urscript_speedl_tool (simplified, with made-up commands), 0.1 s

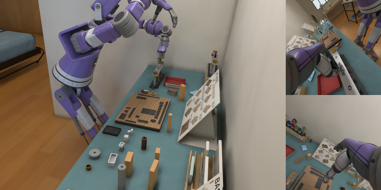R 125 248 1283, 0 100 0, 97 0 -26, 96, tips 15 -12 123, 21 106 124, 4 106 125, -13 107 122. L 158 585 1648, 1 100 0, 27 0 96, 20, tips 16 -23 124, 16 -72 125, 6 -45 63, -10 -42 56. Base. Camera 1552, 3 47 88, 100 -6 0

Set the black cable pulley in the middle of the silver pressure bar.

right: speedl(in_tool([0.000, 0.000, 0.000, 0.00, 0.00, 0.00]), a=5)
right: rq_move(0)
right: set_thumb([0.000, 0.000, 0.000])
right: set_index([0.000, 0.000, 0.000])
right: set_middle([0.000, 0.000, 0.000])
right: set_ring([0.000, 0.000, 0.000])
left: speedl(in_tool([0.001, 0.000, 0.010, 0.00, 0.00, 0.00]), a=5)
left: rq_move(240)
left: set_thumb([0.000, 0.000, 0.000])
left: set_index([0.000, 0.000, 0.000])
left: set_middle([0.000, 0.000, 0.000])
left: set_ring([0.000, 0.000, 0.000])
set_base([0.000, 0.000, 0.00])
